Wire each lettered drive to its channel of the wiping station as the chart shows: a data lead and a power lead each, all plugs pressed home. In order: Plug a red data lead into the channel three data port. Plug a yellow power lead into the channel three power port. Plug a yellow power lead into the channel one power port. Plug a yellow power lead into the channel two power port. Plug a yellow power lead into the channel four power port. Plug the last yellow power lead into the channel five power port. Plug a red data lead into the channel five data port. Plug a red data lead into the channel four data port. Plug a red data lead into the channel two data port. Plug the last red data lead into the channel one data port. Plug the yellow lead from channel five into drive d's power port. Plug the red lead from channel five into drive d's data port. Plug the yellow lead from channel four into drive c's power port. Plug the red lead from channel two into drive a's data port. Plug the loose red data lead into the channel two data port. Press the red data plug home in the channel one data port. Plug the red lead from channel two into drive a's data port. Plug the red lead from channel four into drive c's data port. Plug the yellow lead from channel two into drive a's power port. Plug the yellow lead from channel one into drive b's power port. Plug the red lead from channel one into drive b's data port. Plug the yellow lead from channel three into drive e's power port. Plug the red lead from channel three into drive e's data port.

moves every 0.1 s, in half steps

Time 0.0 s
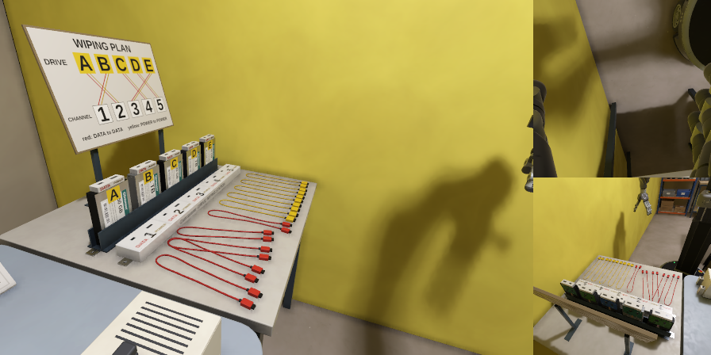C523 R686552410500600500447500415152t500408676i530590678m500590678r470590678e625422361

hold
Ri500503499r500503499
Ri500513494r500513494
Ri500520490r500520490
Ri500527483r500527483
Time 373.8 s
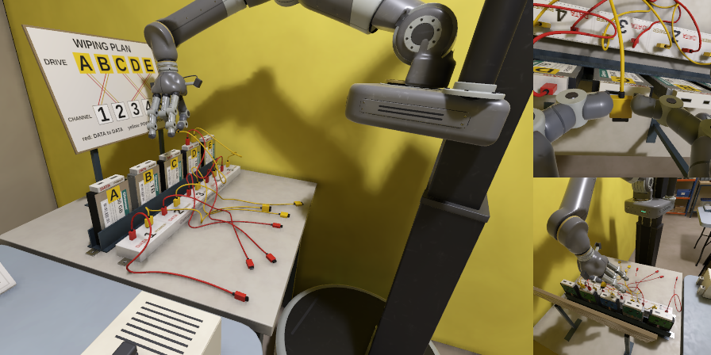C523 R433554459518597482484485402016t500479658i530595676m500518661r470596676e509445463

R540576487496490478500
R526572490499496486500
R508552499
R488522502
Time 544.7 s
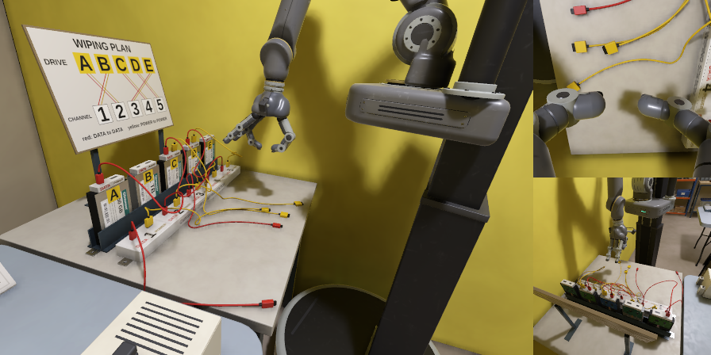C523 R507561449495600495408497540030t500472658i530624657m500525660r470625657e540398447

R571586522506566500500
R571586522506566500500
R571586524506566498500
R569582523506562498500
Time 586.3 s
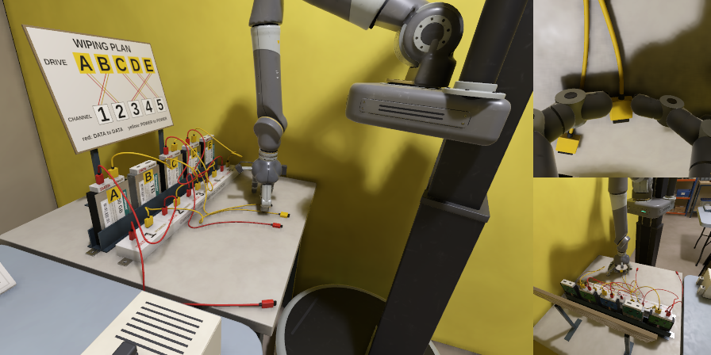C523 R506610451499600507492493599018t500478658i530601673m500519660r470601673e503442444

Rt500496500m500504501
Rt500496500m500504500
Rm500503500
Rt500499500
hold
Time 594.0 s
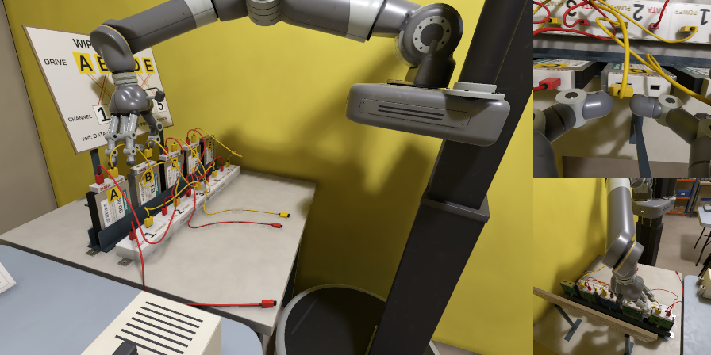C523 R417560431521598497473502404016t500479659i530595676m500517661r470595676e496459441

R496510495500498489500
R500506500
hold
hold
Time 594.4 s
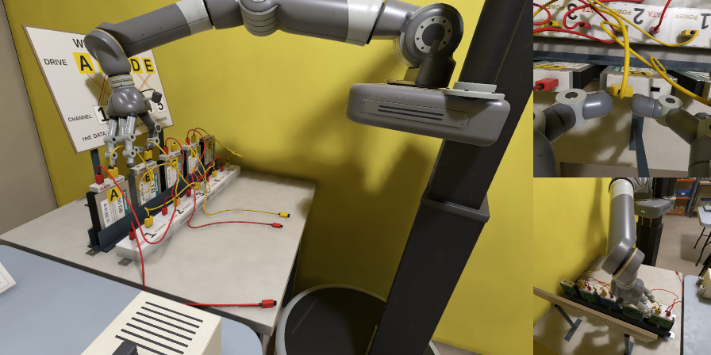C523 R417561431524597497474503404016t500479659i530595676m500517661r470595676e494466437

hold
hold
R500500500
R499502498
R499504498
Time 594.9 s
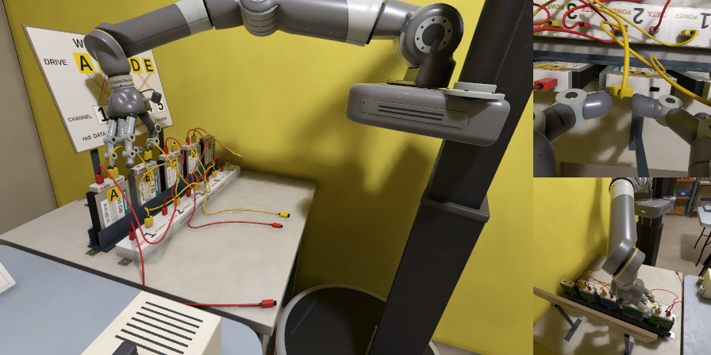C523 R417562431524597497474503404016t500479659i530595676m500517661r470595676e494466437

R500506500
hold
R498504501
R497506499
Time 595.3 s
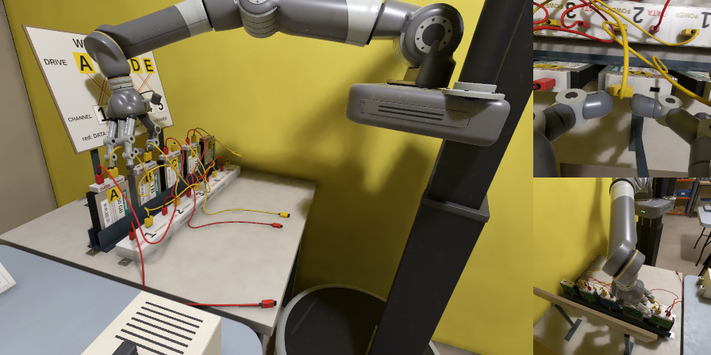C523 R416563431524597497474503404016t500479659i530595676m500517661r470595676e494467436

R499508498
hold
R500506500
hold
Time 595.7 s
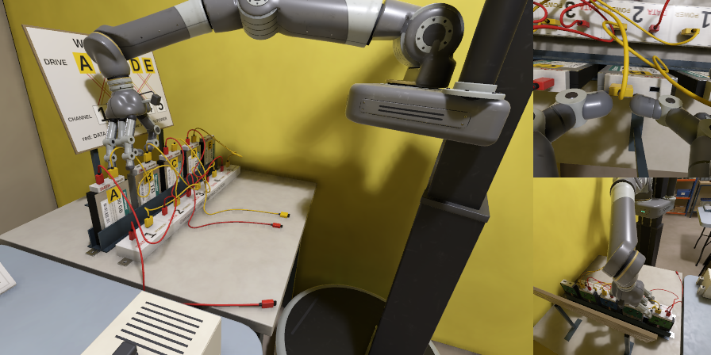C523 R416563431524597497474503404016t500479659i530595676m500517661r470595676e494468436

hold
R499508498t500519488m500472482
R499510498t500520487m500470480
R499512498t500521487
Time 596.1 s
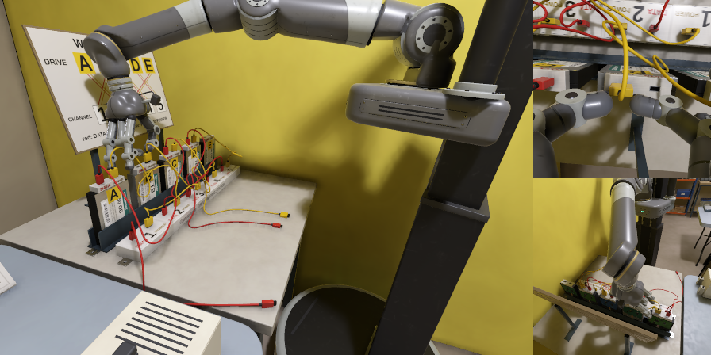C523 R416563431524597497474504404016t500479659i530595676m500517661r470595676e494468436

R499516496
R500520496
R503522497
hold
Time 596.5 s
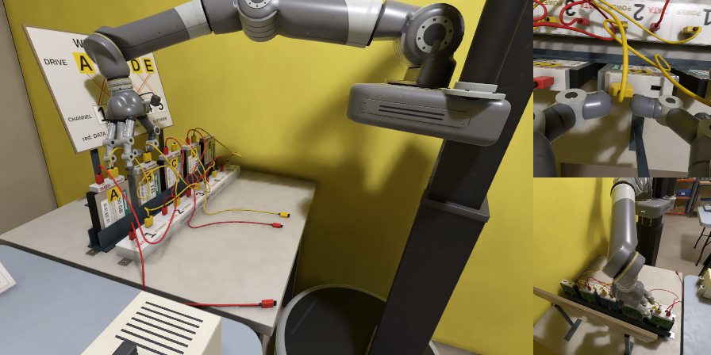C523 R416564431524597497474504404016t500478659i530595676m500517660r470595676e494469435

R502520495
hold
hold
R502518495
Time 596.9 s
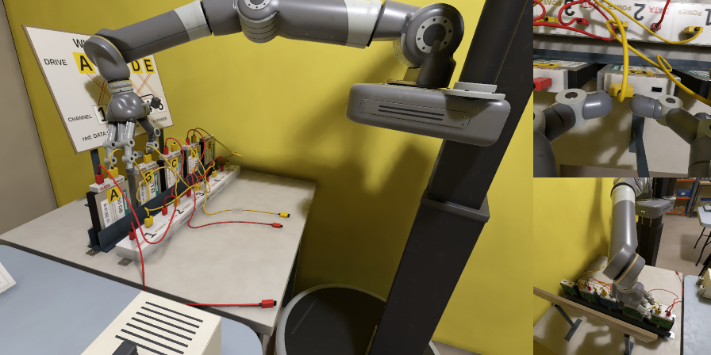C523 R416565431524597497474504404016t500479659i530595676m500517660r470595676e494470435

R502518493
hold
hold
R502514493
R500508494
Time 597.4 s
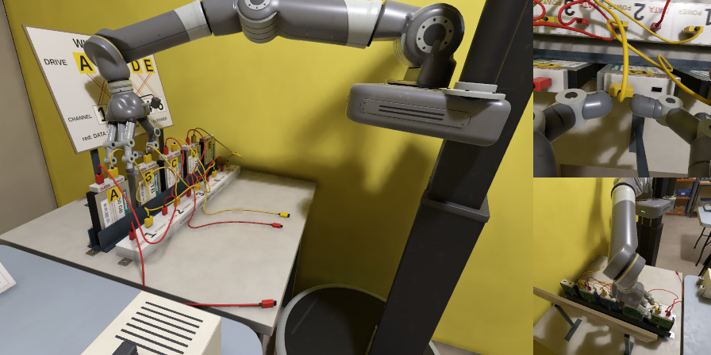C523 R416565431524597497474504404016t500478659i530595676m500517660r470595676e494470435

R500504494
R498500494
Rt500516490i500508496m500477486r500508496
R498500494t500506495i500520489m500492494r500519490
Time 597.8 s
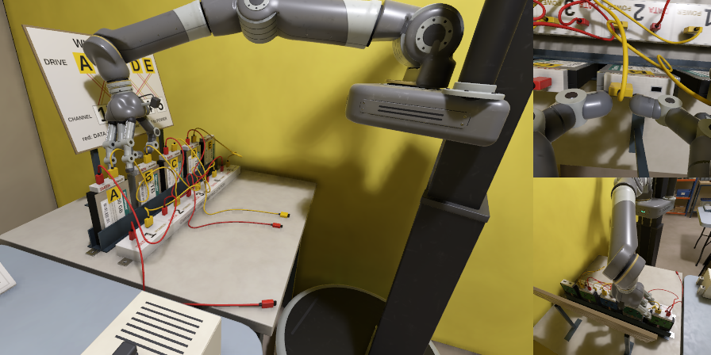C523 R416565431524597497474504404015t500478659i530596676m500517661r470596676e494470435

Rt500499498i500520488m500503499r500522486
Rt500498498i500516489m500505499r500520486
Ri500514489m500506500r500511491
Rm500503501r500510492
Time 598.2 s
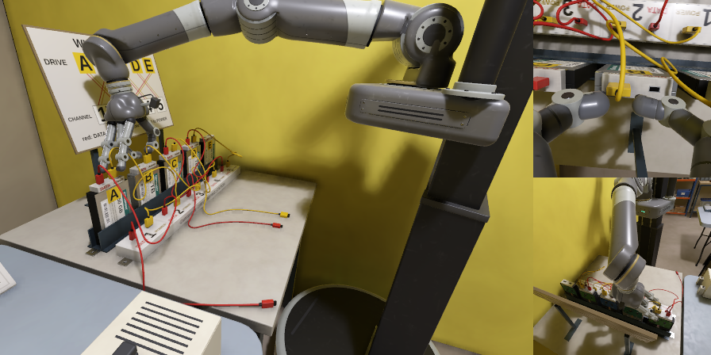C523 R416565431524597497474504404021t500476658i530617663m500520660r470617663e494470435

Rr500505496
hold
Rt500502499r500501499
Rr500501499
Rt500503499
hold
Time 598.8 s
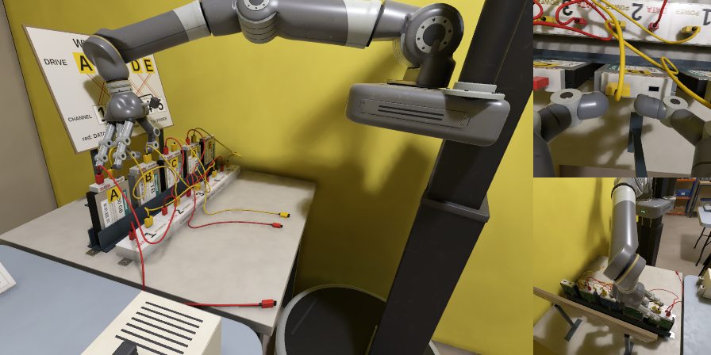C523 R416565430524597497474503404024t500475658i530624657m500522660r470624657e494470435

R499498498t500499499m500504500
R499488498t500498499
R501476497t500498499
R504458500501500502500
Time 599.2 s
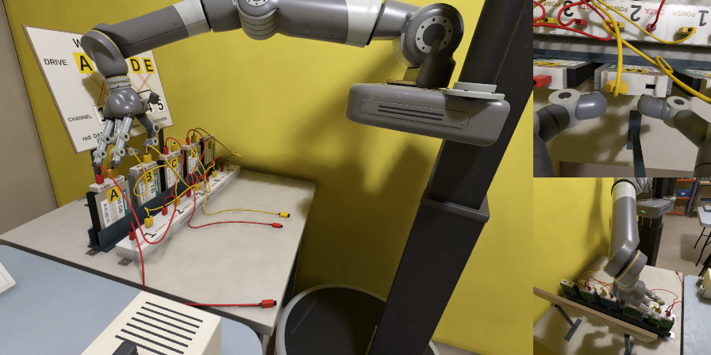C523 R415562430524597497474503404028t500474657i530625657m500525660r470625657e494468435

R507442502
R516430496500504506500t500499501
R525432488502508510500t500503501m500497500
R543448477502520510500t500503499i500499501m500496498r500499501e539400539
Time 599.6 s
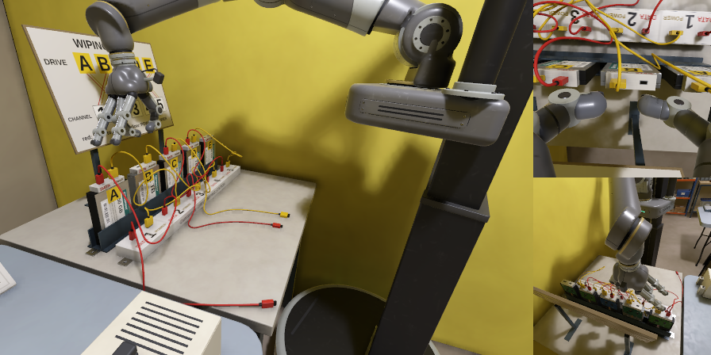C523 R418548429519598498471503404029t500473658i530625657m500525660r470625657e499449440

R556474461500536506500t500502500i500501500m500498500r500500499e545416538
R567490450498548507500t500502499i500499501m500495498r500499501e545414523
R577496444498556507500t500507497i500495504m500488495r500495505e548404490
R584500439498562505500t500499500i500499500m500499500r500501500e549404470
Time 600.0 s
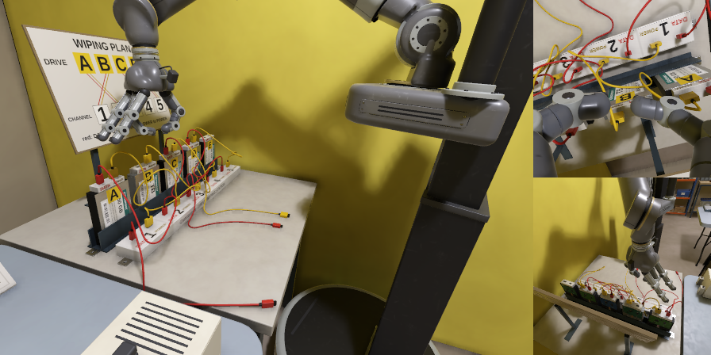C523 R435545417510599492435500424014t500478656i530620662m500516657r470622659e509428444

R587500436500564504500t500504499i500501499m500495499r500499501
R587502436500564506500t500499502i500503497m500506503r500504497
R587504436500566506500m500504502r500503497
R586506434502566506500
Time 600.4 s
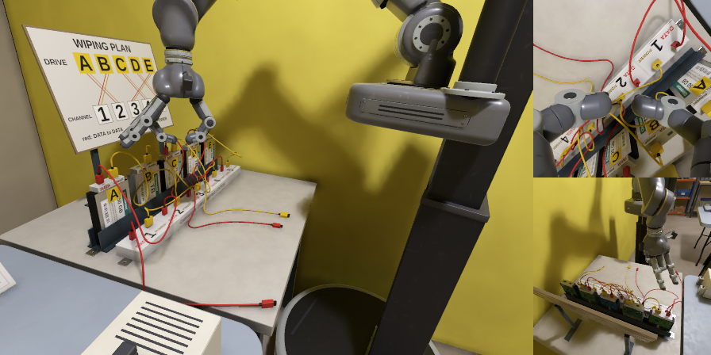C523 R454546402500600490406496466019t500478658i530617664m500520659r470623659e520410435

R583514431503564503500i500504497r500502498
R576520430503564503500t500499500r500503497
R568524433503560501500
R565526436503556501500i500505496
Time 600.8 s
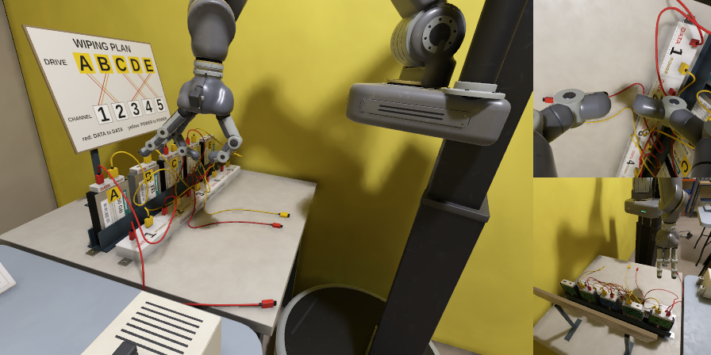C523 R470550387494600494401495513020t500477658i530620661m500521660r470622659e527402418

R560530438503556501500i500505496
R555534438502554499500r500504496
R555536438504552499500i500502498
R555538438504554499500i500502498
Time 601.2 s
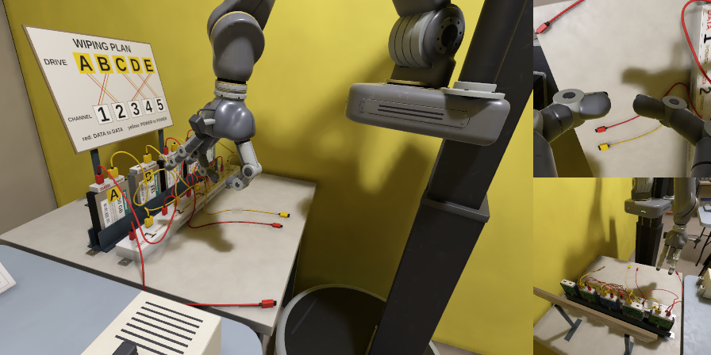C523 R483558373493600500415494553020t500477658i530622659m500521660r470622659e530402398

R556538435503554501500
R556540433503556501500i500503497
R559546430502560499500
R559556430501560497500
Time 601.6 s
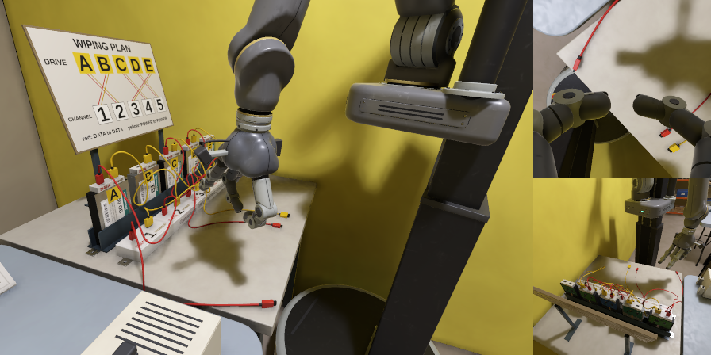C523 R496568358494600504447494585020t500477658i530622659m500521660r470622659e535408376

R552572441501554497500
R543584455502546499500
R533592468500536500500
R524590480499528498500
